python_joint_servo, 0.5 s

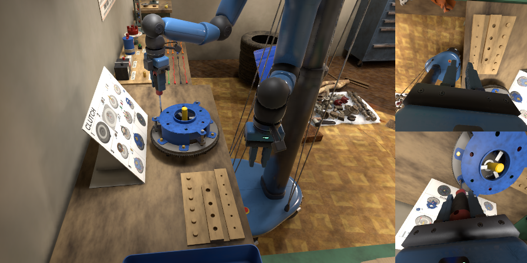R joints -34 28 81 0 -109 -1, 507 72 240, 0 1 -100, -57 82 1, 33. L joints 61 -9 122 0 -112 -159, 222 472 202, 1 2 -100, 99 -14 1, 24. Torso joints 836. Base. Camera 458 990 742, -9 -78 -63, -99 10 1
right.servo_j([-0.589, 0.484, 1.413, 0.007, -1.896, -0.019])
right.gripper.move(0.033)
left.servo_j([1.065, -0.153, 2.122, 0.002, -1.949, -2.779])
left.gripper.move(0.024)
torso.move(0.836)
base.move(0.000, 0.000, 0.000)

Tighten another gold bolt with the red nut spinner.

right.servo_j([-0.597, 0.487, 1.420, -0.004, -1.907, -0.104])
right.gripper.move(0.000)
left.servo_j([1.065, -0.154, 2.123, 0.002, -1.948, -2.779])
